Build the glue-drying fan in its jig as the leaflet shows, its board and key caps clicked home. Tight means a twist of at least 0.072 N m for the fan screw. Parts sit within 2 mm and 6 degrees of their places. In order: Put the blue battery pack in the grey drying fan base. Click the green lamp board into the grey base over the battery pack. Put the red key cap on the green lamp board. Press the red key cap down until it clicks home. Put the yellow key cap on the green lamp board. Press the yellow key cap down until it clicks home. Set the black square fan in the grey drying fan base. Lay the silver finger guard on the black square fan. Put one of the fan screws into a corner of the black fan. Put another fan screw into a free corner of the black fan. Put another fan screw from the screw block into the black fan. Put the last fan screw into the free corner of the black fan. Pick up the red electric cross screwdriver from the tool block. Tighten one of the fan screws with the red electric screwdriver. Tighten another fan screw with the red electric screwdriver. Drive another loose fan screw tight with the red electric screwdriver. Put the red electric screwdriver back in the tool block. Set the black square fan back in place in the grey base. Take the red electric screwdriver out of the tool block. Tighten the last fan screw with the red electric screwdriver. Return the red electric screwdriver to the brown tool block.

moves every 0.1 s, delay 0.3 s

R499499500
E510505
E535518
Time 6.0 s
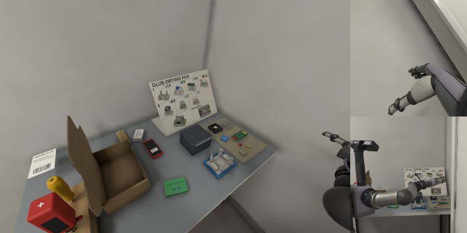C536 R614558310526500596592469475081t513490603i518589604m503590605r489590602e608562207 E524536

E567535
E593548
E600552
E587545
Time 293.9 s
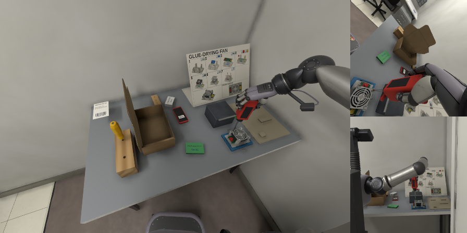C549 R571591338503598519401500512036t511513604i518562605m503562605r490562602e604549257 E502550

hold
Rt510531492i499489498m501492498
R499499500
R499499500t514532492i499491498m500492498r500493498
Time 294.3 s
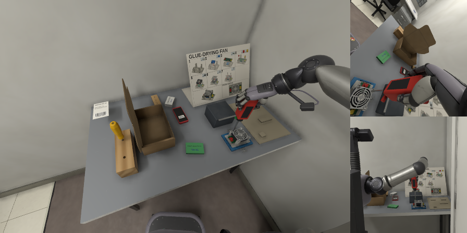C549 R571591338503598518401500512036t506512604i518560605m503562605r490564601e604549257 E502550

hold
R499498500
R499498499500500500500t510531491i499488497
R500498499500493500500
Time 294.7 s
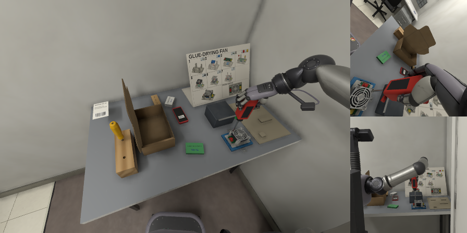C549 R571591338502598518401500511037t510513605i518561605m504562606r490564601e604549257 E502550

R501498499500485500500
R502498499500479500500t506529491i500485496m500491497
R502498499501477500500
R501498499501483501500t501528492i500483496
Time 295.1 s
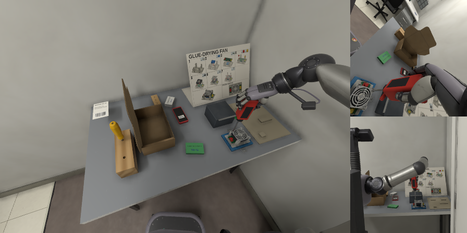C549 R571591338502598518400501504036t515514605i517563605m503563606r490563601e603548259 E502550

hold
Rt497528492r500496500
hold
Rt496528492
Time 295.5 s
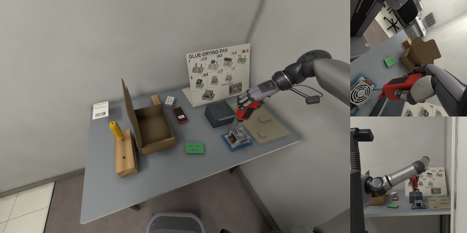C549 R572591338497598519401500483036t519515604i518564606m503562605r490561600e601548263 E502550

hold
R499498499500498500500
R500498499500493500500
R500498499500491500500t497528492r501495499
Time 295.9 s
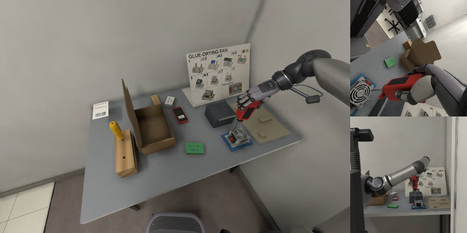C549 R572591338497598519402500483036t517514605i518563606m503562605r489561601e601548263 E502550

R499498499500493500500
hold
hold
Rt496528492
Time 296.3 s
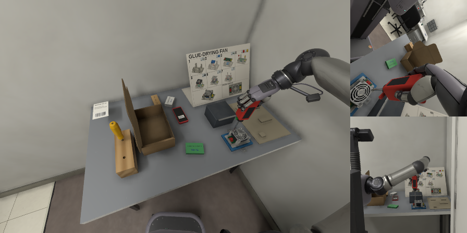C549 R572591338496598518403500475036t516514605i518563606m503562605r490561601e600548265 E502550

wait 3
R499496499t495528491i500484496
R499495499
R499493499500499500500
hold
R498494499t494528492
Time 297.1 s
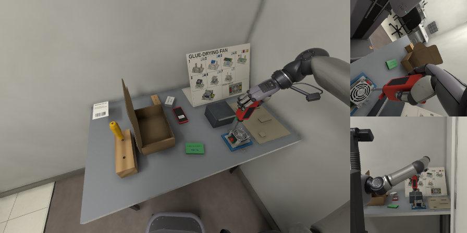C549 R572591338496598518403500475036t515514605i518563605m503562605r490561601e600548265 E502550

hold
hold
hold
R502495497500505500500
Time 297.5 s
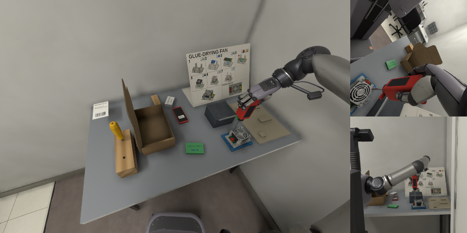C549 R572590338495598518403500474036t512513604i518562605m503562605r490562601e599548266 E502550

R507492495500510499500t499529492i500486497
R521491489500515499500
R534493483500518500500
R538496481500518500500
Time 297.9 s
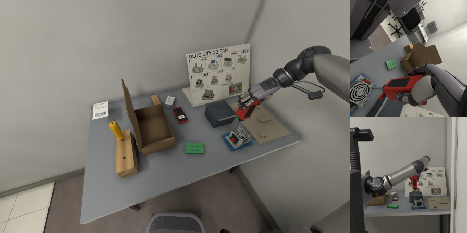C550 R573589337496598518402500478037t511513605i518562605m503562605r490562601e600548264 E502550

R534500483500516499500
R523502489499511498500
hold
Rt500527492i500483496m501489498r500494499
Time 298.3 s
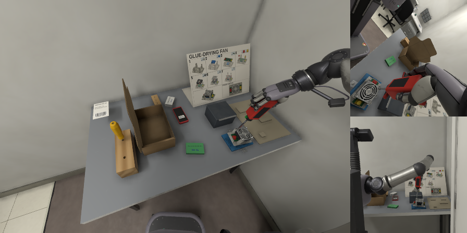C549 R584587332497598519400498498037t511514605i518563605m503563605r490562601e606551255 E502550

hold
hold
Rt501527492r500495500
hold
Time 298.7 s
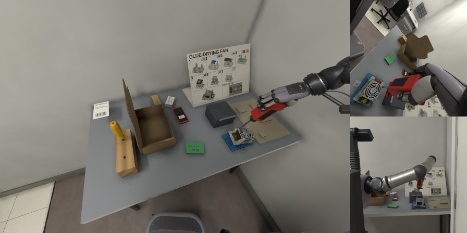C549 R587587331496598520400495503037t511515605i518564605m503564605r490563600e608553252 E502550

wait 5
R500503500498500494500
R498503501498498494500
R496503502498497494500
R494503503498496494500
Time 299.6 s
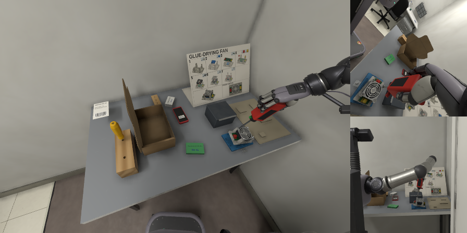C549 R587587331496598520400495503037t512515605i518564605m503564605r490564600e608553252 E502550

R493503504498496495500
R489499504499495497500t502528492i499485497m500490498r500494499
R489498503500496498500
R491499502500496498500
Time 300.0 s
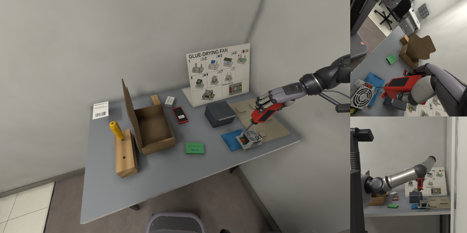C549 R585588332499598518400499499037t512514605i519563605m504563605r490563601e606552254 E502550

R494499501
hold
hold
hold
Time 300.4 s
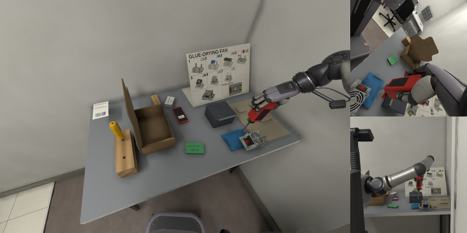C549 R582589333500598518400501494037t513514605i518563605m504563606r490563601e605550256 E502550

R499498499500500501500
hold
hold
hold
R491487495
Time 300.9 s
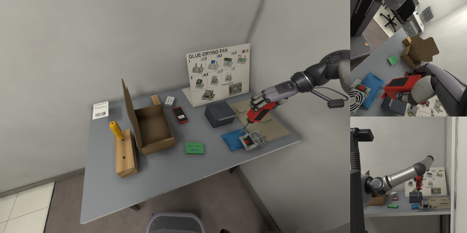C549 R582589333500598518400501494037t513514605i518563605m504563606r490563601e604550257 E502550

R482477489500499499500
R467470480500498499500
R455470473500497499500
R447471468500497499500e504500485
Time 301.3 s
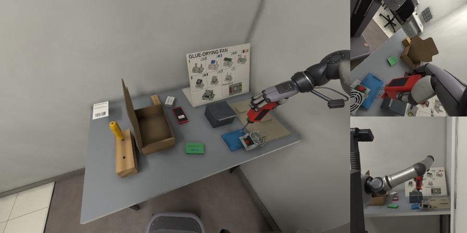C549 R581587333499598518400500494037t513514605i518563605m504563606r490562601e604549256 E502550

R445472466500497499500e505505490
R444473466500497499500e504505495
R445473466499496500500e501502499
R444473466499496500500e497494501
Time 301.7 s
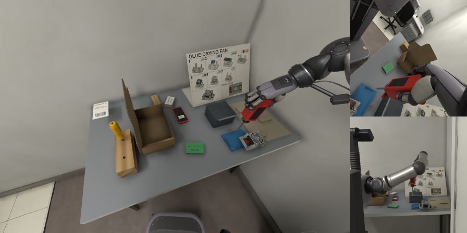C549 R566577324500598518400502491037t513514605i518563605m504563606r490562601e605548251 E502550

R444473466499496500500e494489503
R444473466499497499500e492485505
R444473466500497499500
R444473466499497499500e486479508
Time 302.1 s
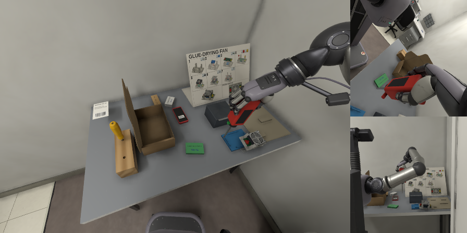C549 R548569313500599517401503487037t513514605i518563605m504563606r490562601e605547251 E502550

R443473466499497500500e483477510
R443473466499496500500t502529492
R443473467499496500500
R444473467e473473512
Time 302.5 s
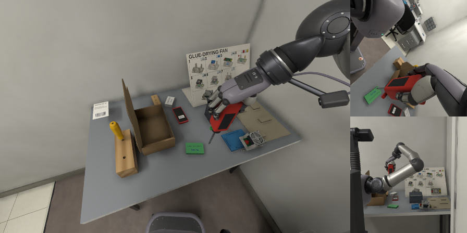C549 R530560301501599517402504483037t513514605i518563605m504563606r490562601e600540254 E502550

R443474468500497500500e470473513
R440479476500496500500
R437486486499496499500
R435496502499496499500
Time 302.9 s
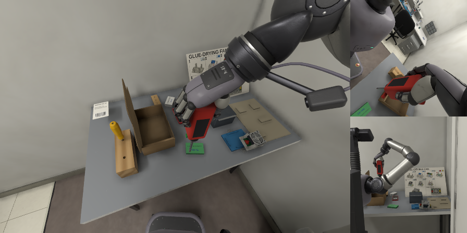C549 R511551290502599516402505479037t514514605i518563605m504563606r490562601e591530257 E502550

R436505516499496499500
R438511526
R439513531500497500500
R439514532500497500500
